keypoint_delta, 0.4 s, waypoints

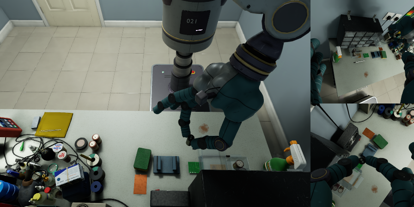R 106 495 228, -37 90 -24, -56 -1 83, 13, tips 0 -22 231, 37 126 232, 0 19 234, -37 125 232. L 535 305 394, -48 58 -66, -87 -39 29, 202, tips 0 120 232, 37 -117 234, 0 -117 234, -37 -117 234. Camera 1628, 0 82 57, 100 1 0

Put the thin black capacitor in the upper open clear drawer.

R570500484493499507507500485t500512496i500500500m500480492r500500500 L500500499500500503499500500i500500500m500500500r500500500
